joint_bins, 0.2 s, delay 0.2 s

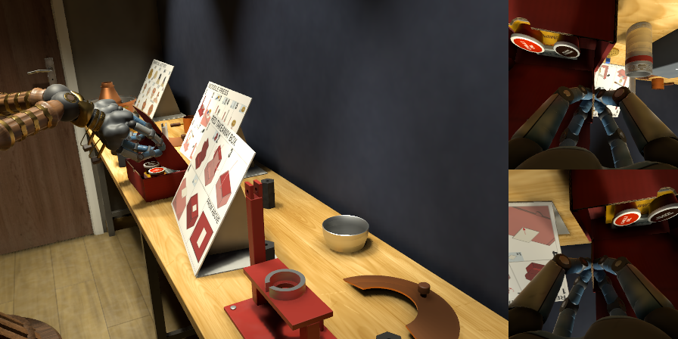R joints 91 19 -128 108 -28 -57 15, 670 -114 159, 83 -5 -56, 46 62 64, 6, tips 0 -15 177, 11 0 178, 1 11 179, -13 -1 178. L joints 86 17 -127 106 -33 -62 20, 664 91 158, 83 9 -55, -50 59 -64, 4, tips 0 12 178, 13 0 178, 1 -12 179, -12 0 178. Torso joints 530. Base. Camera 347 -1494 566, 39 86 -34, 90 -44 -6

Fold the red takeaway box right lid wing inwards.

123 135 118 113 85 133 170 0 128 128 128 128 128 128 128 128 128 128 128 128 128 133 116 114 90 135 161 0 128 128 128 128 128 128 128 128 128 128 128 128 128 128 128 128
